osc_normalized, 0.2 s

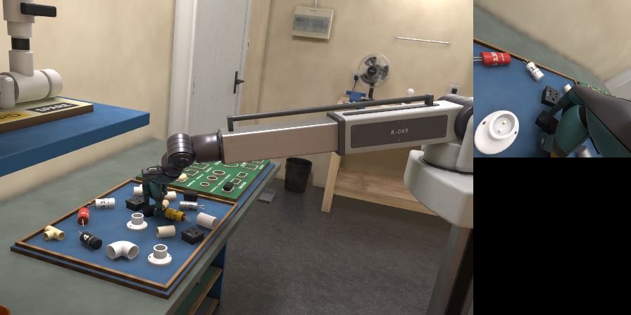R 860 56 835, -1 0 -100, 65 -76 0, 19, tips 15 21 122, 15 74 123, 6 36 86, -9 32 79, -18 32 70. Base. Camera 622 1097 1337, 1 -95 -30, -99 -5 11

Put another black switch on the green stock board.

[0.000, 0.000, -0.002, 0.000, 0.000, 0.000, 0.63, 0.001, 0.017, 0.000, 0.001, -0.020, 0.004, 0.000, 0.000, 0.000, 0.000, 0.000, 0.000, 0.000, 0.000, 0.000, 0.000, 0.000, 0.000]
